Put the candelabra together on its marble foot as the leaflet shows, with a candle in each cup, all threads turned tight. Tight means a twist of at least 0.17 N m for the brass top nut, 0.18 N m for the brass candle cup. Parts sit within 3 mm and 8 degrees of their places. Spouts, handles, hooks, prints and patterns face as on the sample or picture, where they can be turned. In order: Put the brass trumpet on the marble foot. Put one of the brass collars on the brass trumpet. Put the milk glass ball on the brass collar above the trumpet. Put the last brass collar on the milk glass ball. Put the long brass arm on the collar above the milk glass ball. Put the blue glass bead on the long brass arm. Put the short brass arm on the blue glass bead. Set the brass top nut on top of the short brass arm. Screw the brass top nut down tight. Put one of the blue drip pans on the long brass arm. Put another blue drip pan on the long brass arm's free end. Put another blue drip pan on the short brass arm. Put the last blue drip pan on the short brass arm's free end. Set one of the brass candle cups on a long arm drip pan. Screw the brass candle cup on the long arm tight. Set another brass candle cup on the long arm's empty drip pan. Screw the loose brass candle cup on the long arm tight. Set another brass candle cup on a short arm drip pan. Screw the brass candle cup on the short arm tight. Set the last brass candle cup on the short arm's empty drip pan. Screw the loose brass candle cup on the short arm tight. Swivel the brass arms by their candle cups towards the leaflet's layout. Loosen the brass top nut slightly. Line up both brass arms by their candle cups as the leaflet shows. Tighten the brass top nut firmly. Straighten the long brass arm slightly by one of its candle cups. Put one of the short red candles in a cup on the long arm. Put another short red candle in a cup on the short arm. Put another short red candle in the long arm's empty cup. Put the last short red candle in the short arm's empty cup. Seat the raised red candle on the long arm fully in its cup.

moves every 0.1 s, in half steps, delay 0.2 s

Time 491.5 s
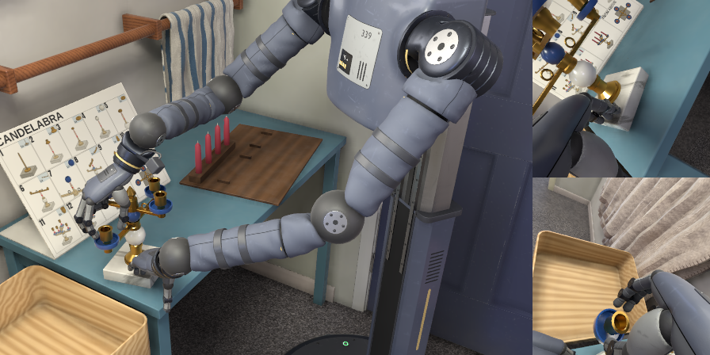C529 R424669496500600500412500453041t514520624i524575626m506577625r490541561l479540556e478628582 L447709497483598510549517414096t515512623i521394624m503393626r487393622l472396602e537637463

R500482500r500500502
Rr500500502l501500501
hold
Rr500499501 Lm500500501
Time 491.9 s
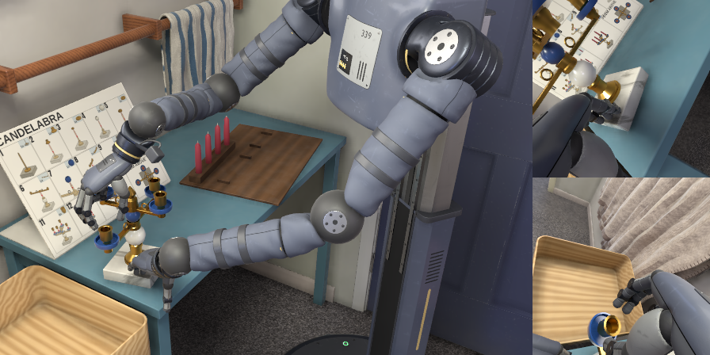C529 R424663496500600500412500453039t515520624i524574626m506574625r490541564l478540558e477627582 L447709497483598509549516414096t515512623i521394624m503393625r487393622l472396602e537637463

hold
hold
R498502500
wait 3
R496496502500506500500
R494492504500512500500 Lm500500499
R492490501500512500500
